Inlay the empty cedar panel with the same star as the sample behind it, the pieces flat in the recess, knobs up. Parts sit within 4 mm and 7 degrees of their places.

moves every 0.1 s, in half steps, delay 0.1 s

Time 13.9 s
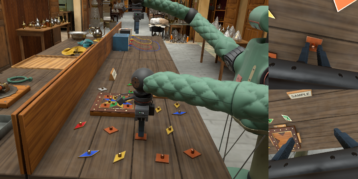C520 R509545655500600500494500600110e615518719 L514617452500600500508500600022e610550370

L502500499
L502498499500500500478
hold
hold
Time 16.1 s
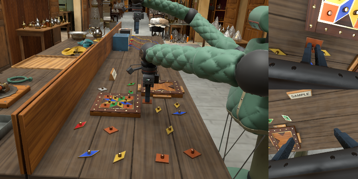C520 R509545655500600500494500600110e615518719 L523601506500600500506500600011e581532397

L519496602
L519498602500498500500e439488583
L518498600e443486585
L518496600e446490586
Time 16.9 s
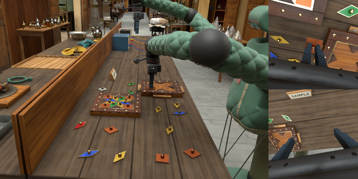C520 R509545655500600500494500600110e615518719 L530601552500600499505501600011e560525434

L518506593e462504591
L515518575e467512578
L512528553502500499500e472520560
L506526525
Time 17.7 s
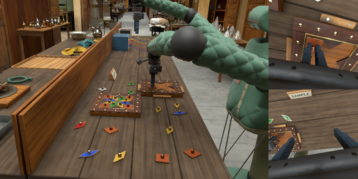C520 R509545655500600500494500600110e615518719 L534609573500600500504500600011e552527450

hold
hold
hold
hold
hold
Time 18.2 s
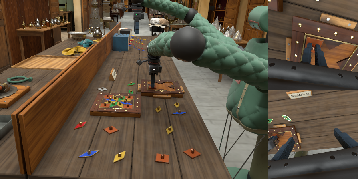C520 R509545655500600500494500600110e615518719 L534610573500600500504500600011e552527451

L503496498
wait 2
L500498497
hold
L500502497
L502504499
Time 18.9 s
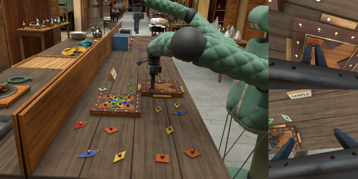C520 R509545655500600500494500600110e615518719 L534611572500600500504500600011e552527450

L503506498
L503506498
L499504496
L498502494500498500500
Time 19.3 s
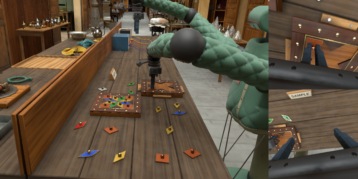C520 R509545655500600500494500600110e615518719 L533612572500600500504500600011e552528450

hold
hold
L500498497500500500511
hold
hold
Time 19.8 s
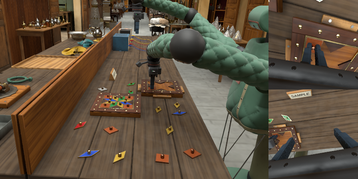C520 R509545655500600500494500600110e614518719 L533612572500600500503500600017e552529450

hold
hold
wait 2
L503482498
L501466494
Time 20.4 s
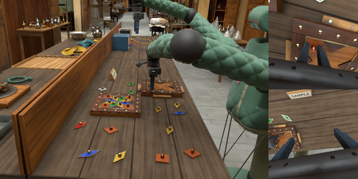C520 R509545655500600500494500600110e615518719 L533612572500600500503500600022e552528450

L491454474500496500500
L481450450500492500500e519484464
L469462423500488500500e525490442
L460478408500484500500e525504432
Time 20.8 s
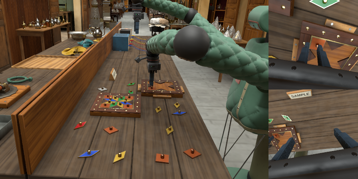C520 R509545655500600500494500600110e614518719 L530603565500600500499500600022e557524441

L456492398500482500500e524514428
L456498398500480500500e526516430
L458498402498480501500e526518437
L459498399498480501500e529518437
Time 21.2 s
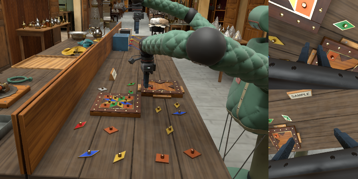C520 R509545655500600500494500600110e615518719 L520601543500600500485500599022e564526423

L460496401500482500500e528518443
L455496397500480500500e529516444
L456498398500480500500
L458496402498482501500
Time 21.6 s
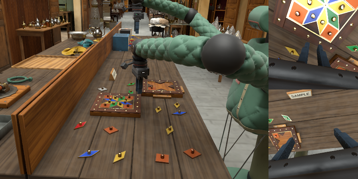C520 R509544655500600500494500600110e615518719 L509601518500600501469500595022e572529409

L458498397498480501500e527518456
L456498398500480500500e526514461
L457496400500482500500
L457496400498482501500
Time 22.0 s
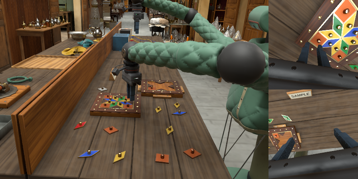C520 R509545655500600500494500600110e615518719 L501601499501600500457500590022e580532399

L458498397498480501500
L458500397500480500500e517516475
L458504402500482500500e513514481
L460510408500482503500e508518484
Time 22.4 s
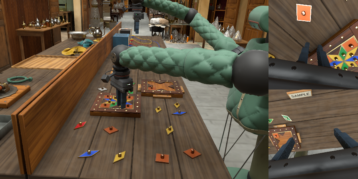C520 R509544655500600500494500600110e615518719 L491602477501600500444500583022e586535392

L469528426498484501500
L478540446500488500500
L491536474
L499526491
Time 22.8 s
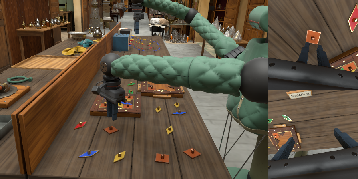C520 R509545655500600500494500600110e615518719 L484609463501600501436500577022e587540389

L503512500498500501500
hold
hold
hold
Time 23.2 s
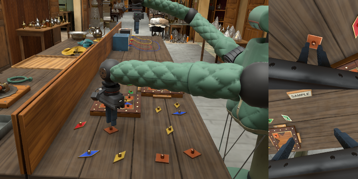C520 R509545655500600500494500600110e615518719 L484611463500600500436500577022e587540389

hold
hold
L502498499
hold
L502498499
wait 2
L502516499
L502532499
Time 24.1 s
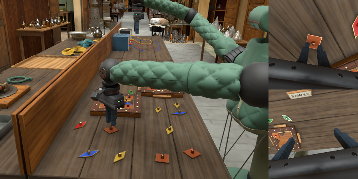C520 R509545655500600500494500600110e615518719 L484612463500600500436500577022e586541389

L500530497
L500516497
L503506498
hold
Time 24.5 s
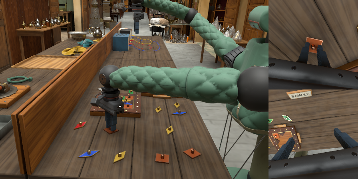C520 R509545655500600500494500600110e615518719 L484618463500600500436500577022e586543388

hold
L502498499500500500478
hold
hold
hold
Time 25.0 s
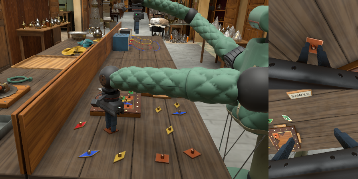C520 R509545655500600500494500600110e615518719 L484618463500600500436500577013e586543389

hold
hold
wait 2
L502484499e493492510
L503468500
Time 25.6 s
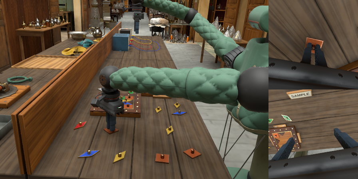C520 R509545655500600500494500600110e615518719 L484617463500600500436500577011e586542389

L507444513500504500500
L513428528500508500500
L523434555500512500500
L532454578500514500500e475476533
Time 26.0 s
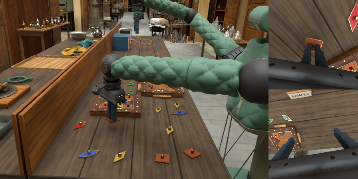C520 R509544655500600500494500600110e615518719 L487604469500600500440500580011e586537391

L536476590500514500500e470480537
L538488596500514500500e467488539
L538496596502514499500e463494541
L539498598503514500500e461494545
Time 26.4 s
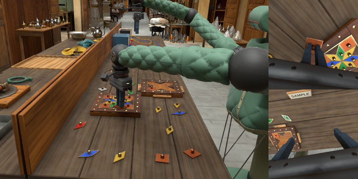C520 R509545655500600500494500600110e615518719 L494602490500600499449501586011e580532398

L540496597501514502500e461492548
L540496597500516500500e459494552
L538496596502516499500e457496556
L536498595502514499500e458496558
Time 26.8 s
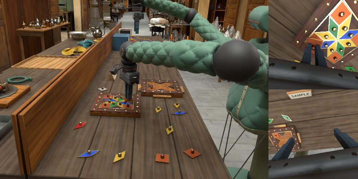C520 R509545655500600500494500600110e615518719 L502601511500600500459500591011e573530408

L539498598500514500500e457494563
L540498597500514500500e456496566
L539496595500514500500e458498568
L539496595503514500500e460496571
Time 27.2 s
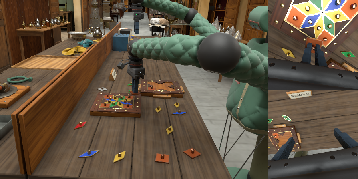C520 R509545655500600500494500600110e615518719 L510602533500600499469501595011e565527421

L538496596503514500500
L538496596500516500500
L539498595500516500500
L540498597500514500500e465500585
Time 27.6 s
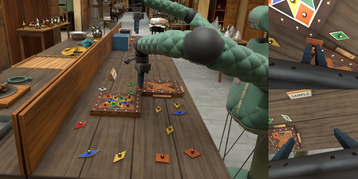C520 R509545655500600500494500600110e615518719 L518602554500600500480500598011e558525436

L539496598500514500500e467498588
L538494596501514502500e470502588
L538496596503514500500e471506590
L539498595502514499500e474508590
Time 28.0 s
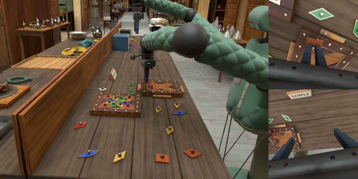C520 R509545655500600500494500600110e615518719 L526602576500600500490500600011e553523454

L539500595500516500500e475510595
L536506590500514500500e478514590
L528518573501512502500e482520577
L522528551501508502500e484526556
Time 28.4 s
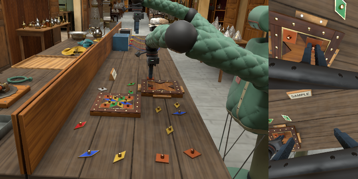C520 R509545655500600500494500600110e614518719 L533604595500600499501501600011e549524472

L513526525502504499500e486528535
L506520505e490522517
L503512498
L502504499
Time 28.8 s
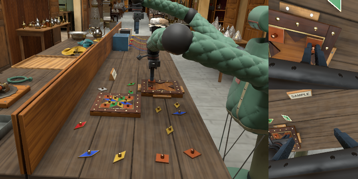C520 R509545655500600500494500600110e614518719 L535609599501600500503500600011e548527476

hold
hold
hold
hold
hold
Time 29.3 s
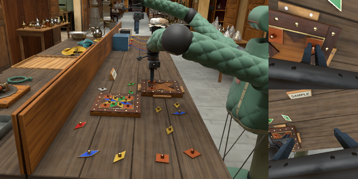C520 R509545655500600500494500600110e615518719 L535610599500600500503500600011e547527476

hold
hold
L503494498
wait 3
L502502499
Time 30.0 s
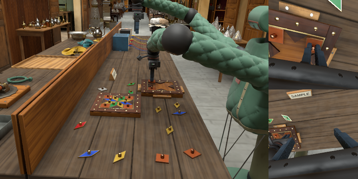C520 R509545655500600500494500600110e614518719 L535609599500600500503500600011e548527476

L502506499
L500508497501502502500
L502510499
L500506500500500500500
